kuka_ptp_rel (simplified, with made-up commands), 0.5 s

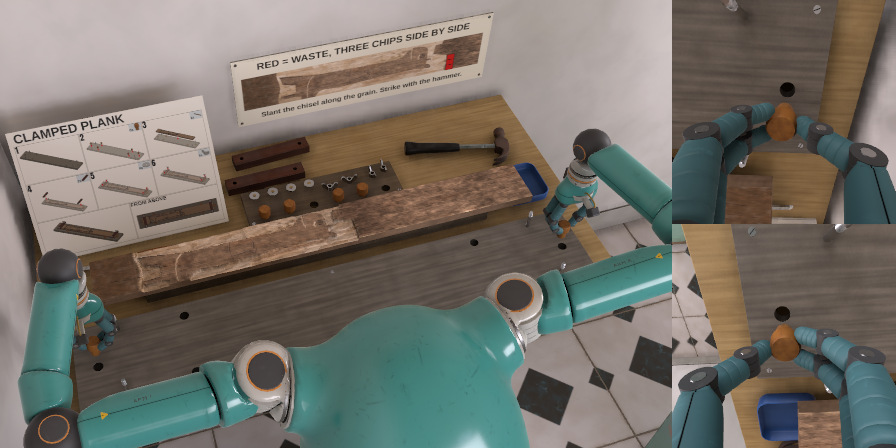R joints 121 128 -90 115 105 -88 -77, 359 -509 64, 0 0 -100, 0 100 0, 18, tips 0 -18 145, 12 17 146, -12 16 146. L joints 141 129 -104 113 -80 96 103, 356 516 68, -1 0 -100, 0 100 0, 17, tips 0 18 145, 12 -16 146, -12 -17 146. Torso joints 327. Base. Camera -540 304 1376, 61 -19 -77, -30 -95 0

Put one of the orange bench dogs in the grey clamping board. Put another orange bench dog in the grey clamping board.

R: PTP_REL {A1 -0.44, A2 1.11, A3 -0.50, A4 0.98, A5 -0.22, A6 0.83, A7 -0.34}
R: GRIP(3.1)
L: PTP_REL {A1 -0.61, A2 1.08, A3 -0.39, A4 1.02, A5 -0.45, A6 -0.81, A7 -0.22}
L: GRIP(2.3)
